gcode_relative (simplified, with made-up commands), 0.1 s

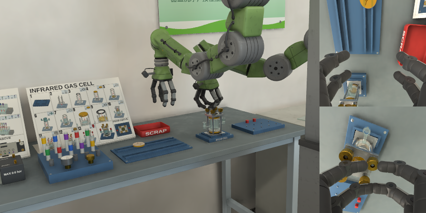R 511 33 128, 5 -12 -99, 93 36 1, 12, tips 20 -14 131, 18 15 131, -18 5 129, -18 -5 129. L 561 233 179, 0 0 -100, 100 -1 0, 74, tips 19 45 146, 18 -45 147, -18 -45 146, -18 45 146. Base. Camera -702 881 467, 87 -44 -21, -46 -89 -5

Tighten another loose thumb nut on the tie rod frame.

T1 G91 G1 X-3.6 Y-1.4 Z0.1 A0.0 B0.0 C-12.3 S0.0
T2 G91 G1 X0.0 Y0.0 Z0.0 A0.0 B0.0 C0.0 S74.0
